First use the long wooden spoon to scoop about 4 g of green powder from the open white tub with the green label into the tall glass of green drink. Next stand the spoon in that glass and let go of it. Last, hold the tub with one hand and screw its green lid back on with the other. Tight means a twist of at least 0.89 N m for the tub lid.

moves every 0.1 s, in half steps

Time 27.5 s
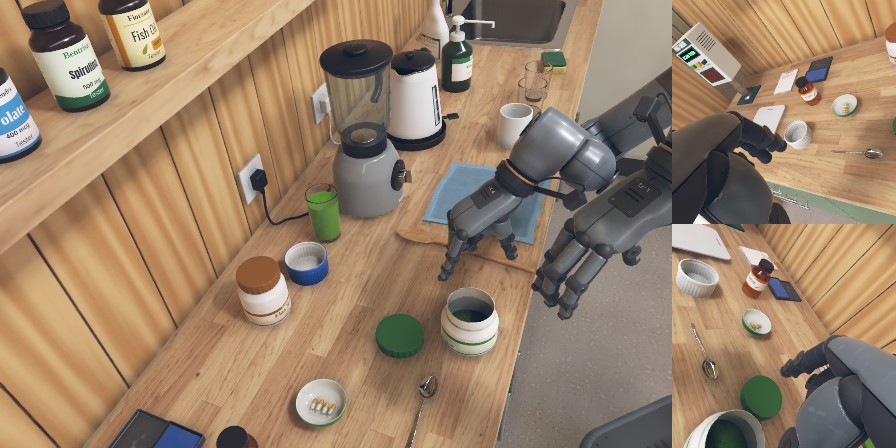C541 R533655403500600500402500482070t516487622i529604624m506544576r487540566e602653471 L557621361500600500594500535096t517513622i529394623m506393625r482393621e631569296

R502502510500496500500
R504506522500492500500t500505502i499494501
R505510536500488500500t500510502i499489501
R508514550500482500500t500511501i499490500
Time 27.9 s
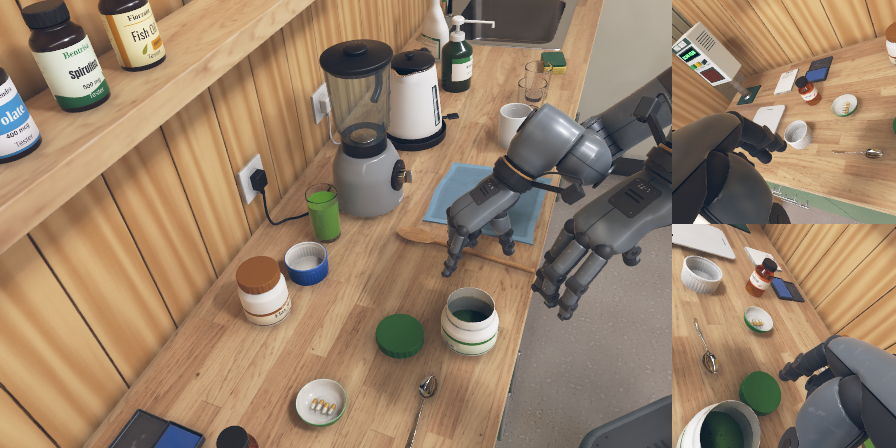C541 R534656408500600500403500476062t517492623i528597626m506544575r487540566e605654476 L557621361500600500594500535096t517513622i529394623m506393625r482393621e631569296

R511516562500476500500t500511500i499493499
R513518572500474500500t500510495i499493493
R513522579500472500500t500512488i499489487
R513524579500472500500t500512485i499488485
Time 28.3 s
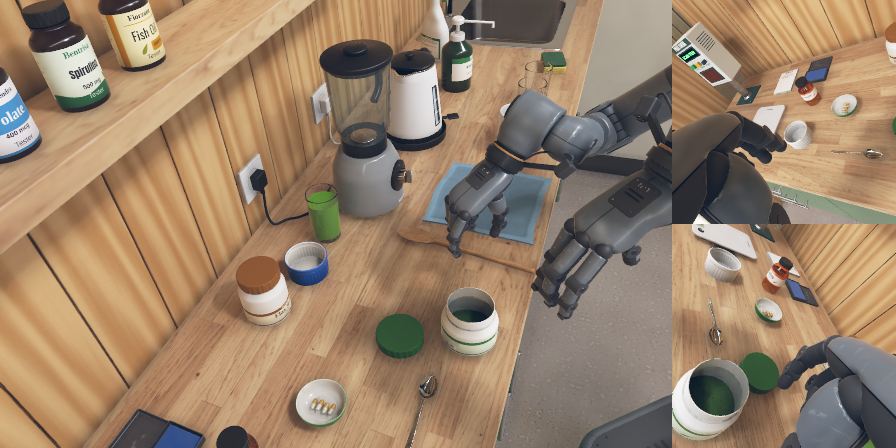C541 R536660423500600500409500458040t517507619i527584619m506544575r487540566e616653488 L557621361500600500594500535096t517513622i529394623m506393625r482393621e631569296

R513522579500472500500t500511489i499490490
R512524577500472500500t500510494i499490495
R511526573500474500500t500508498i499494499
R510530565499478498500t501507498i500494498m500500498r500500499
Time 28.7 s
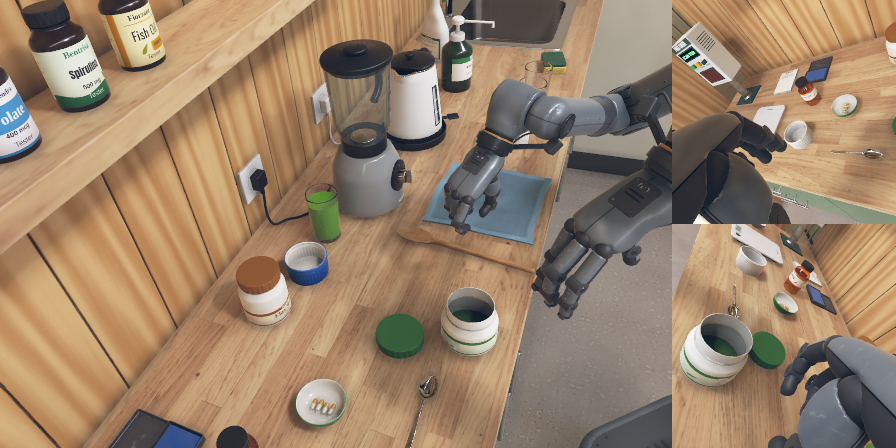C541 R539665440499600500420499440021t517520608i526571609m506544575r487540566e629650498 L557621361500600500594500535096t517513622i529394623m506393625r482393621e631569296

R509536557499482498500t501500500i500498500m500500499r500500501
R508544544500488500500t500501500i500498500
R506550532502494499500t500501501m500500501r500500501
R505554524502496499500t500504499i500495499m500500501r500500499
